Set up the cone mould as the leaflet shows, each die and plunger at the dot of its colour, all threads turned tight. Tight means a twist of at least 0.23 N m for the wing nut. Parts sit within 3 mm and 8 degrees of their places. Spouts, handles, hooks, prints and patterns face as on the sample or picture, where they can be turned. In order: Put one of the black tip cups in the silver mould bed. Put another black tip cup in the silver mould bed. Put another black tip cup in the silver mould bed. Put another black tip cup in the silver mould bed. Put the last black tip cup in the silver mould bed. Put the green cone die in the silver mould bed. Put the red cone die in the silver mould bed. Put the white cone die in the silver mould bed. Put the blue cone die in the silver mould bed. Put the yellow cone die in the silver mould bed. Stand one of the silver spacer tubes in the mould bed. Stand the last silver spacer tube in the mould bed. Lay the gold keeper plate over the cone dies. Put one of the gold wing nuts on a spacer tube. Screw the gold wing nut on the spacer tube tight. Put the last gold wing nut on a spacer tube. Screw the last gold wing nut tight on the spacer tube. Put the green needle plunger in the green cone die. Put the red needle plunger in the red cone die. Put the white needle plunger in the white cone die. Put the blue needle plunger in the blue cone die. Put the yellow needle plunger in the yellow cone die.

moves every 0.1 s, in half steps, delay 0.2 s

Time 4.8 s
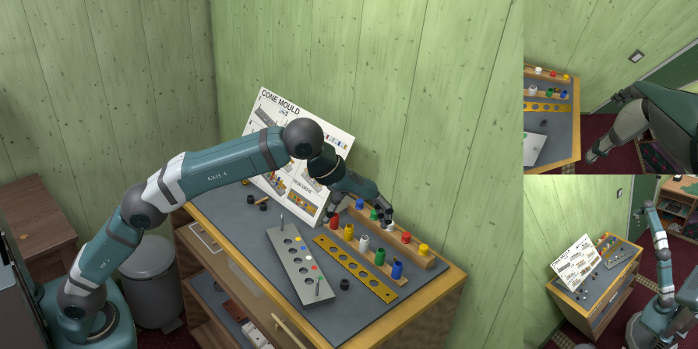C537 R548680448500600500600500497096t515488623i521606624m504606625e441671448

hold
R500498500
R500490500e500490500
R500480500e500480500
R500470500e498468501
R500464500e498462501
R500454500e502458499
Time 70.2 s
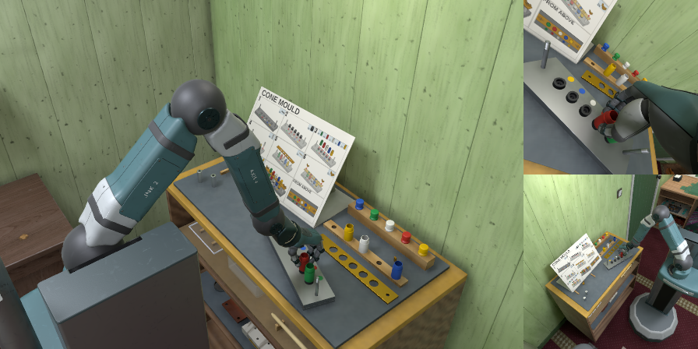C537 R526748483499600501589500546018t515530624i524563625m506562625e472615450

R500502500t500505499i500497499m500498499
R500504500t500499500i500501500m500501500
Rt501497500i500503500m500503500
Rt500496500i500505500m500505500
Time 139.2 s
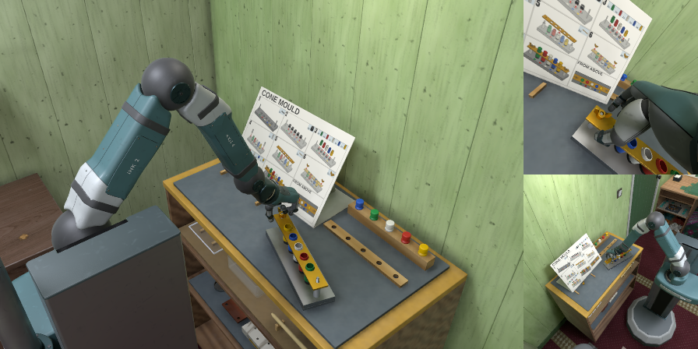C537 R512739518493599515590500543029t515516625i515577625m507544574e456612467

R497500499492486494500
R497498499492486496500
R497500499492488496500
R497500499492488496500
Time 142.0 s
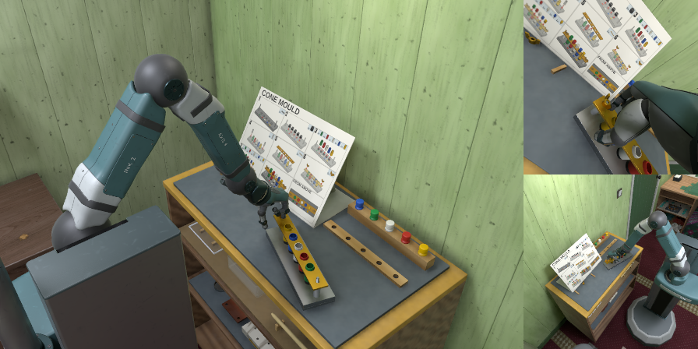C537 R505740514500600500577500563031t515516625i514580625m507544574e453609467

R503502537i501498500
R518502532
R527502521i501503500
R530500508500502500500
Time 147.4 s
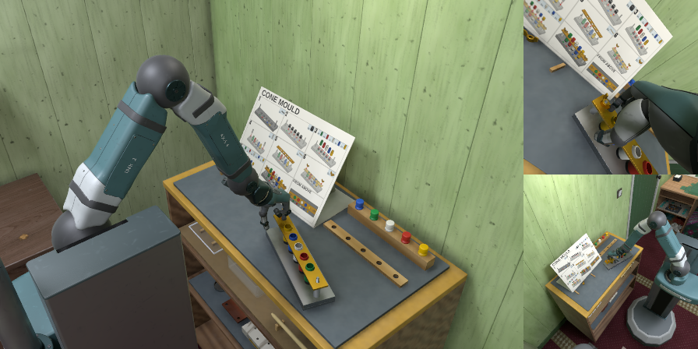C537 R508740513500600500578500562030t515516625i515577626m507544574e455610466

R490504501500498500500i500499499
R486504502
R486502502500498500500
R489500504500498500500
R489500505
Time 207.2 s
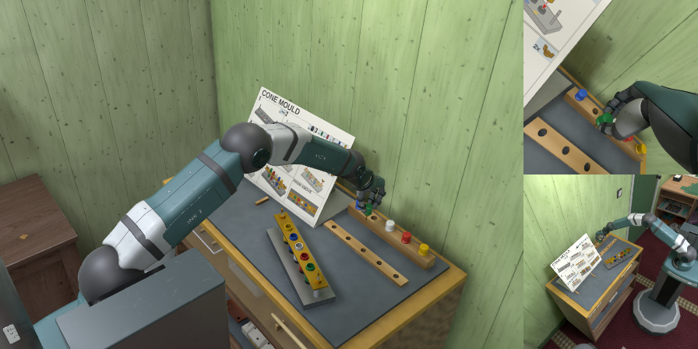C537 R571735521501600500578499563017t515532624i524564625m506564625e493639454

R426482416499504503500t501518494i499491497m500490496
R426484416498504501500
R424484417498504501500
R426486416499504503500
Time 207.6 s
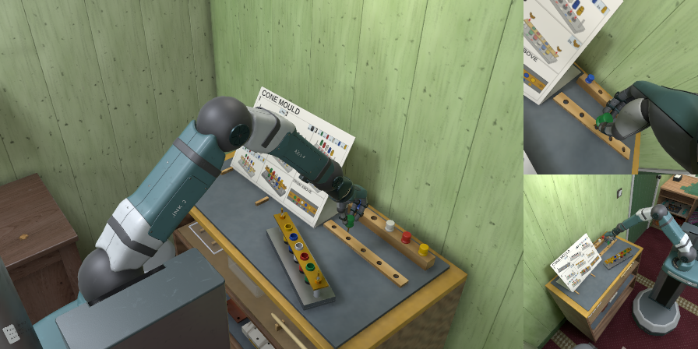C537 R553731502501600500580499560016t515532624i524563625m507563625e482617443

R426488416499506503500
R426492416
R429496421498504501500
R445504438498504501500
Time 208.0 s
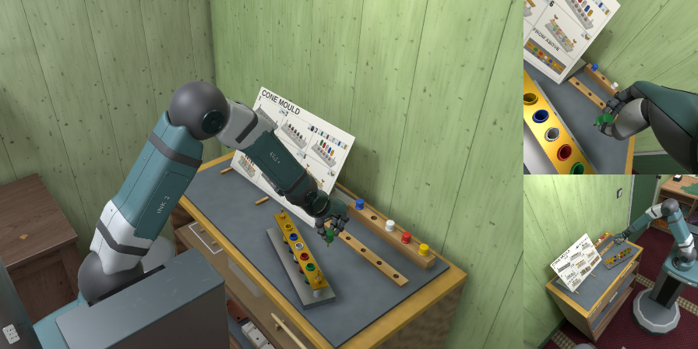C537 R538728484500600500582500558016t515532624i524563625m507563625e472606433

R464510457499504503500
R483510478t501515495i499494498m499492496
Rt501512497i499495499m499493498
R499500498500500500500
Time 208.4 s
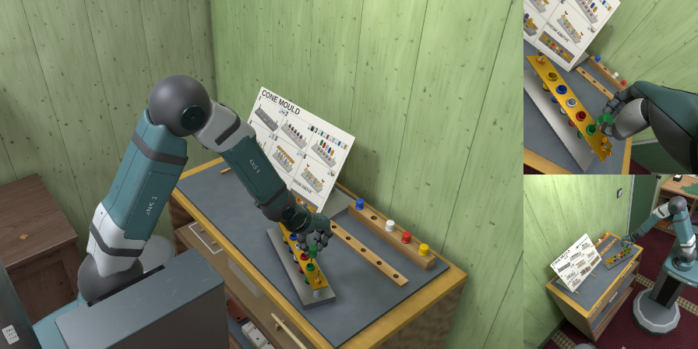C537 R529729475500600500583500556016t515532624i524563625m507563625e468602429

hold
Rm500493497
hold
R500504500499498496500
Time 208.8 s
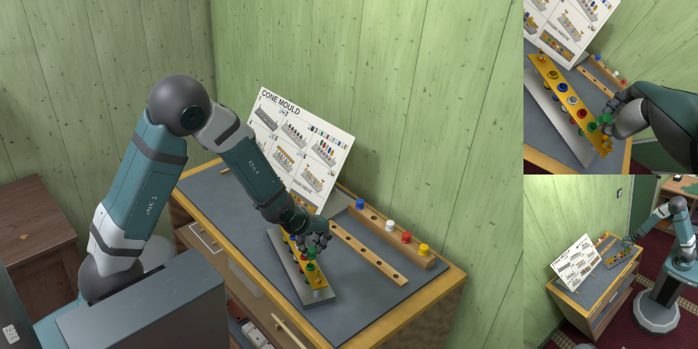C537 R529729474500600500583500555017t515532624i524563625m506563626e468602429

R497508499500494494500
R496512499
R498512501
R500512500
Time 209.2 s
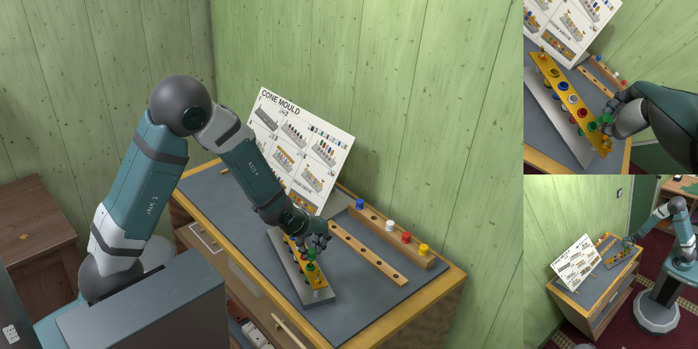C537 R529731474503600500582498558017t515531625i524563625m506563625e469603430

R500510500
R500512500
R500512500
R500512500
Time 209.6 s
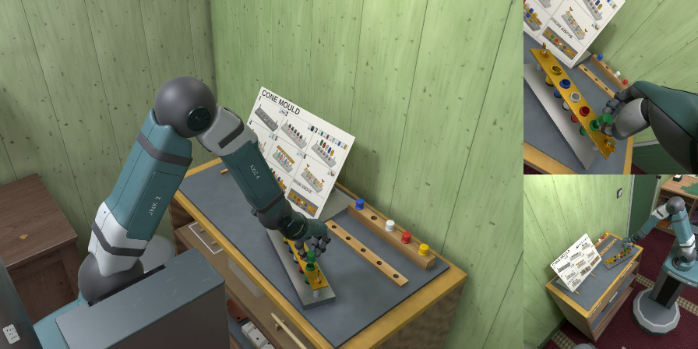C537 R529733474503600500582498558017t515531625i524563625m506563625e471604431

R500510500
R500512500
R500512500
R500512500
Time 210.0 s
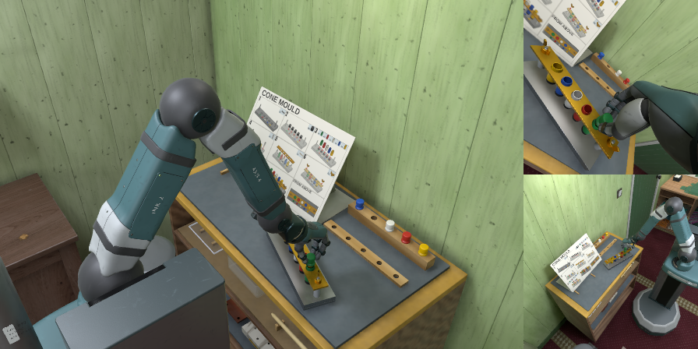C537 R529736474503600500582498558017t515531625i524563625m506563625e472605432

hold
R500502500
hold
hold
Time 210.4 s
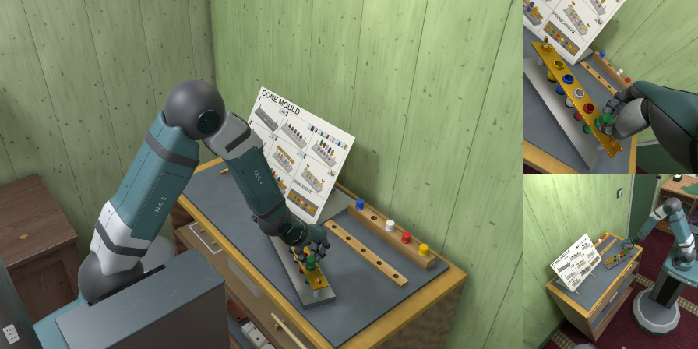C537 R529737474503600500582498558017t515531625i524563625m506563625e474606433

R500502500t500508498i499497499m500496498
R500504500t500501500i500499500m500499500
Rt500498500i500502500m500502500
Rt500496500i500504500m500504500
Rt500492500i500508500m500508500
R500500500t500492500i500507500m500507500
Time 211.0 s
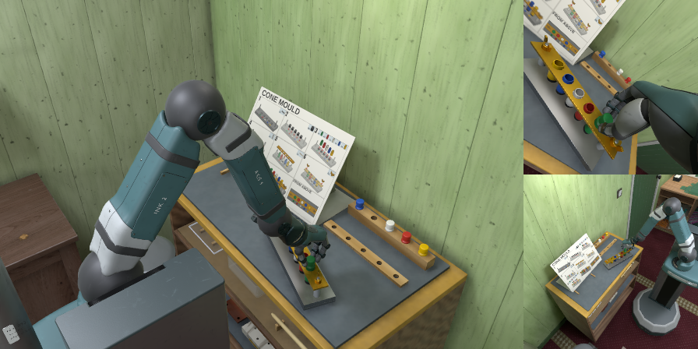C537 R529738474503600500582498558020t515530625i524564625m506565626e474607433

R500490500t500495500i500504500m500504500
R504478501
R524470509
R549468522500502500500
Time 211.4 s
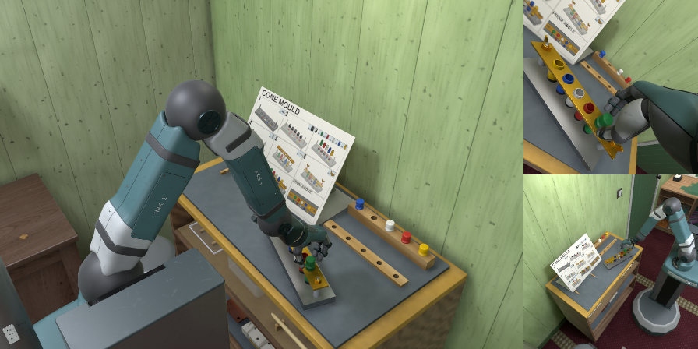C537 R529737474503600500582498558034t515522625i524571625m506572625e473606432

R574478536
R591492543501504502500
R598502547501504502500
R600508546500504500500
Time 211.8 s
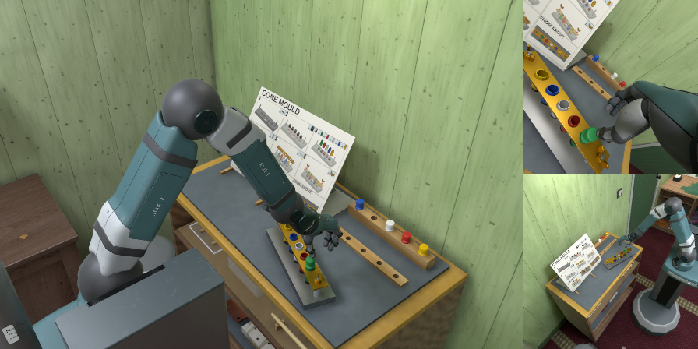C537 R540731480502600500582498557034t515522625i524571625m506572625e476608434

R600510544500504500500
R598512545
R598514547502504499500
R598518547
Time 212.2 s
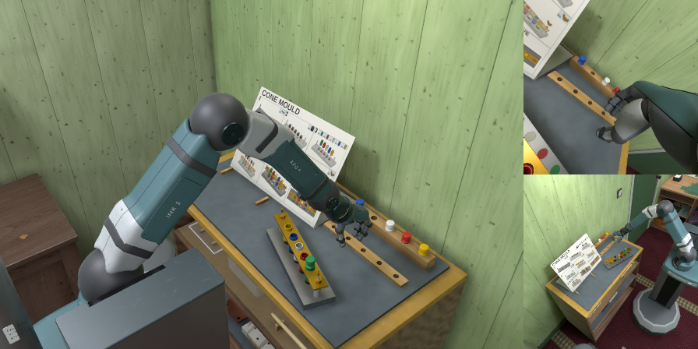C537 R560733490501600499584500554034t515522625i524571625m506572625e487619439

R598520545502502499500
R598522545502502499500
R596524546502502499500
R588528542502502499500
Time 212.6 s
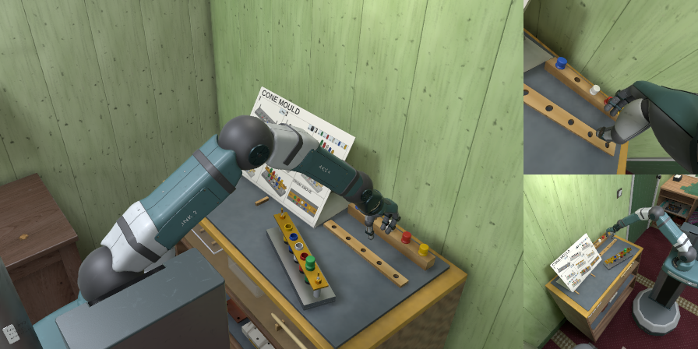C537 R580737499500600499585500553034t515522625i524571625m506572625e497636444

R568528531502502499500
R546526521
R524516511
hold
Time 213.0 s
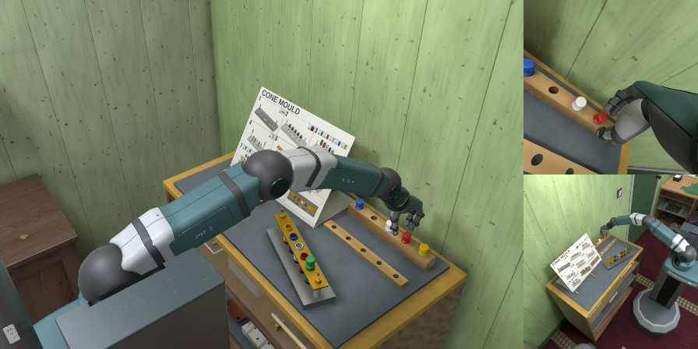C537 R596742507499600499586501551034t515522625i524571625m506572625e504657448

hold
hold
R500512500
R500524500500500500500t500507500i500495500m500495500
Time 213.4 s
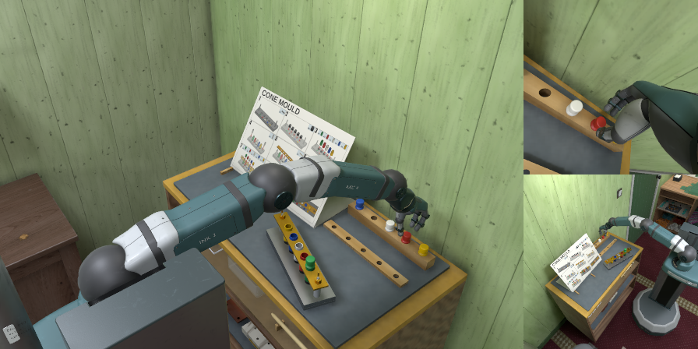C537 R599743508500600500586500551034t515522625i524571625m506572625e505659448

R500530500
R500526500t500507500i500495500m500495500
R500516500t500506500i500495500m500495500
Rt500505500i500495500m500495500
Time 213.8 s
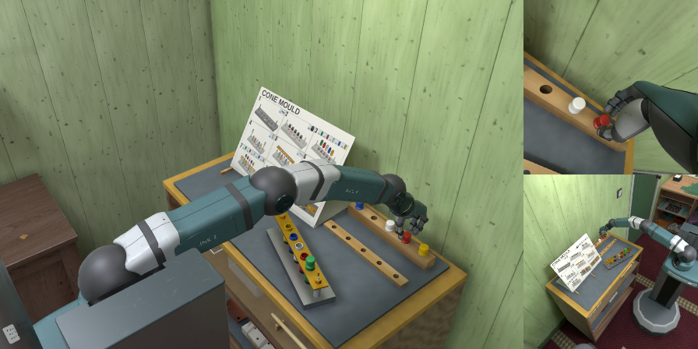C537 R599748508500600500586500551025t515528625i524567625m506568625e505663448

Rt500503500i500495500m500495500
Rt501505498i499498499m500498499
Rt501512496i499496498m500496497
R500496500t502519493i499493497m500493496
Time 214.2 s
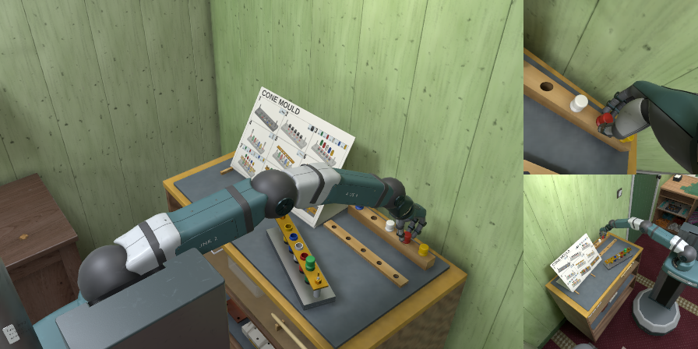C537 R599749508500600500586500551019t515530625i524563626m506564626e505663448

R500478500t502519493i499491497m500492496
R497458499t502518494
R486446494
R467446489t501517495
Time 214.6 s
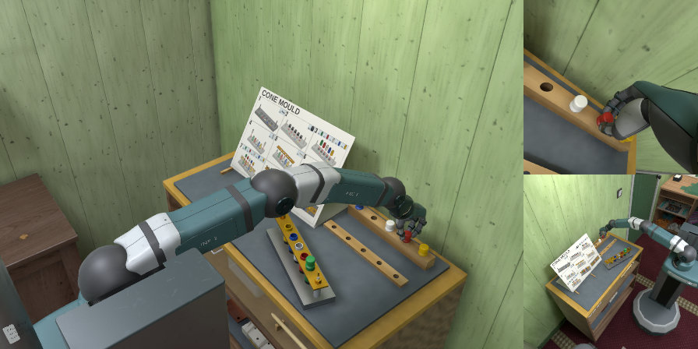C537 R599748508500600500586500551016t515533624i524564625m507564625e505662448

R439454479500498500500
R411464471500496500500
R398470467
R393474466499496503500
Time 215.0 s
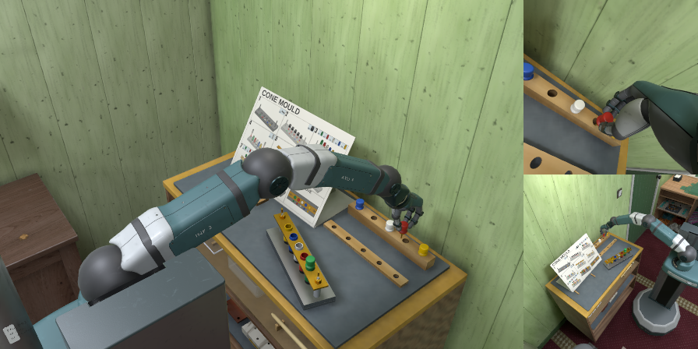C537 R590737505501600500586499552016t515533624i524564625m507564625e499640446

R393480466499496503500
R393482466499494503500
R393484466498494501500
R393484466498494501500
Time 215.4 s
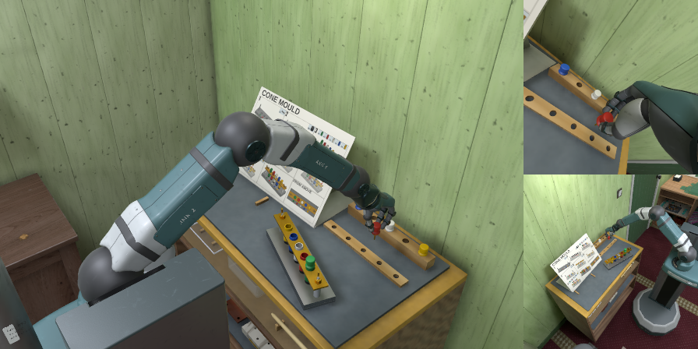C537 R568732498501600501584499554016t515533624i524564625m507564625e487621441

R393486466499494503500
R394488468499494503500
R396492468501494502500
R401498470501494502500
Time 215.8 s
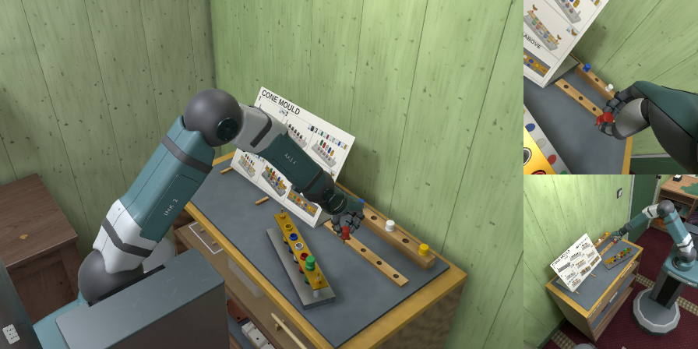C537 R547729490501600500582500558016t515533624i525564625m507564625e476609436

R421504476499494503500
R445510486
R471508494
R489504499500498500500
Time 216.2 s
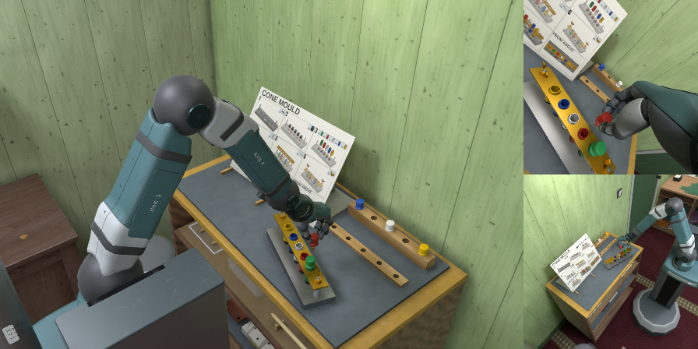C537 R529728484500600500579500561016t515533624i525564625m507564625e468603433

hold
Rt503517494
hold
R499504498503504501500
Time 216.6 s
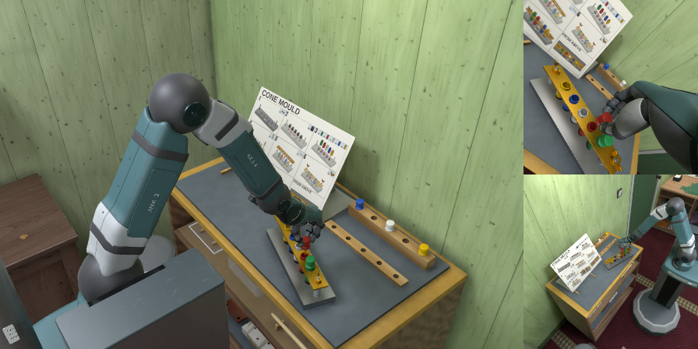C537 R526729484500600500579500562016t515533624i525564625m507564625e468603433

R496508495506506500500
R496510495
R499512498502502499500
R502512499
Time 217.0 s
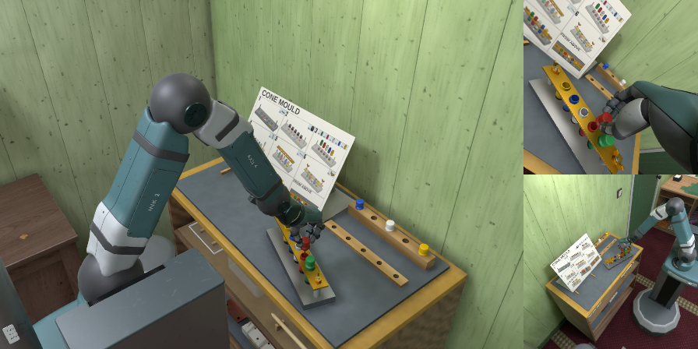C537 R526730483500600502580498560016t515533624i525564625m507564624e468604433

R500512500
R500512500
R500512500
R500512500
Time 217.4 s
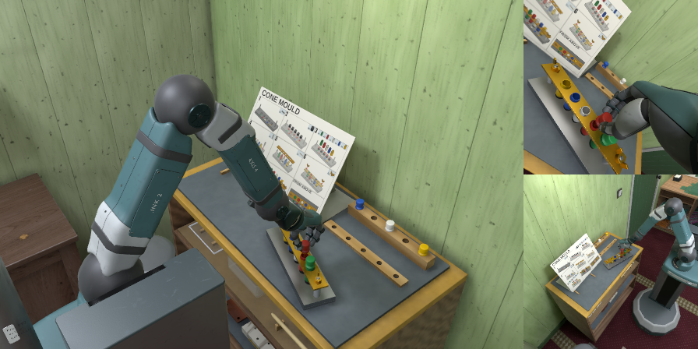C537 R526733483500600503580498559016t515533624i525564625m507564624e470605435

R500512500
R500512500
R500510500
R500510500
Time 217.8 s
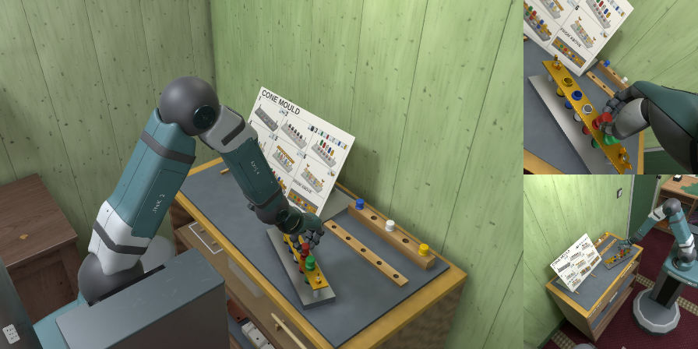C537 R526736483500600503580498559016t515533624i525564625m507564624e472606436

hold
hold
hold
R500502500t502511497i498494499m499495499
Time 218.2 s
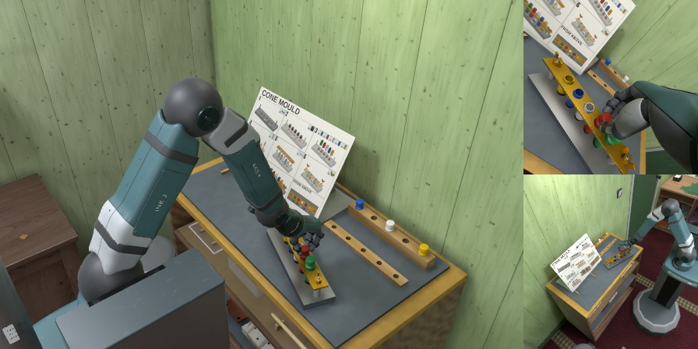C537 R526737483500600503580498559016t515533624i525564625m507564624e472607436

R500504500t500503500i500498500m500499500
Rt500498500i500501500m500501500
Rt500497500i500503500m501504500
Rt500492500i500507500m500507500
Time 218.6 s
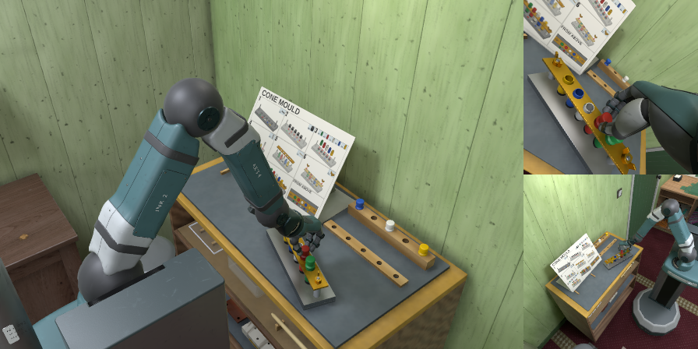C537 R526737483500600503580498559018t515531625i525564626m506564625e473607437

R500500500t500490499i499508499m500509500
R500490500t500493500i499504500m500504500
R503480501
R518470511
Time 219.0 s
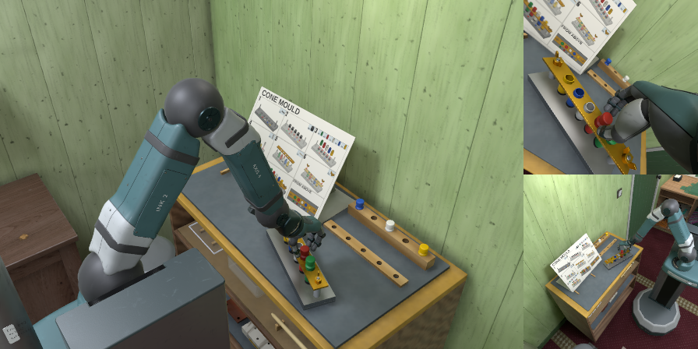C537 R526737483500600503580498559035t515523624i524572625m507572625e472607436

R541468523500502500500
R566478538
R584492547
R591502551
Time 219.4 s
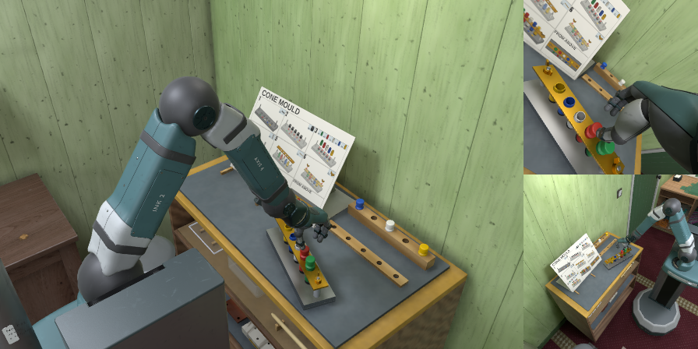C537 R531732486500600503581498559035t515522625i524571625m507572625e471606435

R592506553498502501500
R591510551
R591512551
R591516551
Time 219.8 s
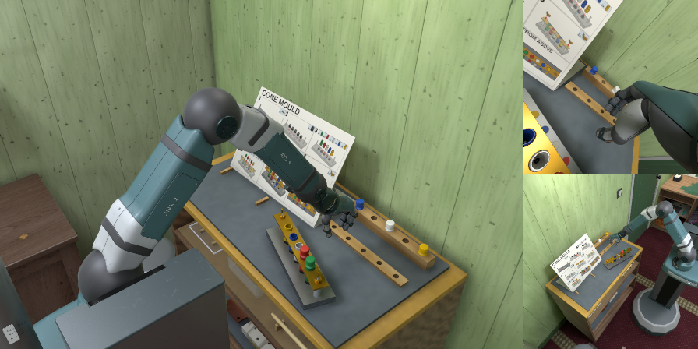C537 R552732498499600501582500558035t515522625i524571625m507572625e482616442

R591518551499500498500
R591520551
R591522551
R588526548
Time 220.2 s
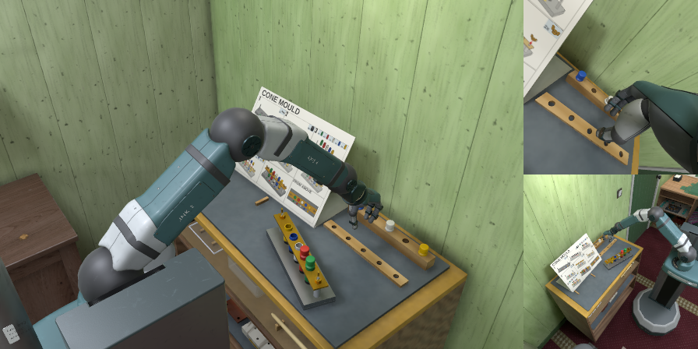C537 R571736509499600500582500558035t515522625i524571625m507572625e492631448

R581528546
R561526535
R541524523499500498500
R521514512
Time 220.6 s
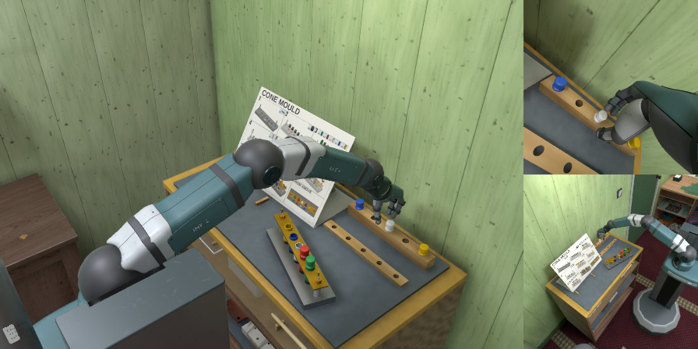C537 R587741519499600500582501557035t515522625i524571625m507572625e500652453

R508506504
hold
hold
R500512500
